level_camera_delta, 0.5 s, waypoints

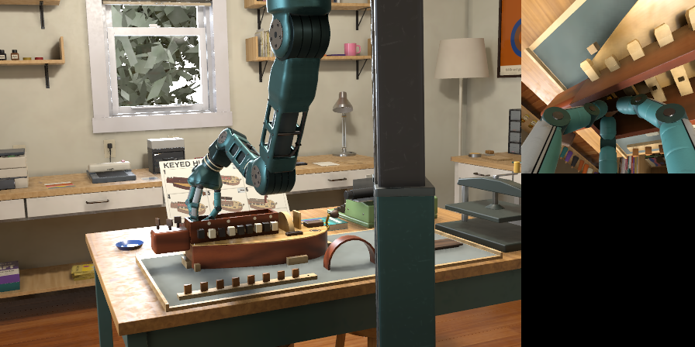R -189 365 1647, -24 96 -15, 74 7 -67, 13, tips 0 -10 152, 17 10 151, -12 7 152. Base. Camera 503, 0 14 99, 100 3 0

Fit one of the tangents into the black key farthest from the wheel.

R499502500500499501487t500503499i494499499m506498497 B500500500
